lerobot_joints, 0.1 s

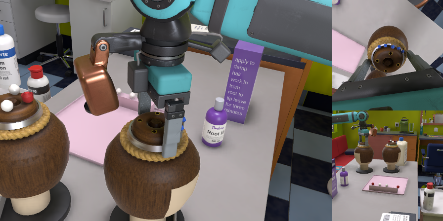R joints 20 -4 88 0 97 -39, 569 -183 242, 0 0 -100, -32 95 0, 103. Camera 603 240 549, -9 -84 -54, -99 6 8
{"j1.pos": 19.8, "j2.pos": -4.4, "j3.pos": 87.5, "j4.pos": -0.1, "j5.pos": 96.8, "j6.pos": -38.6, "grip.pos": 94}

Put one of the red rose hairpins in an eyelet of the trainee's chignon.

{"j1.pos": 19.7, "j2.pos": -4.2, "j3.pos": 86.3, "j4.pos": -0.1, "j5.pos": 97.9, "j6.pos": -38.6, "grip.pos": 94}
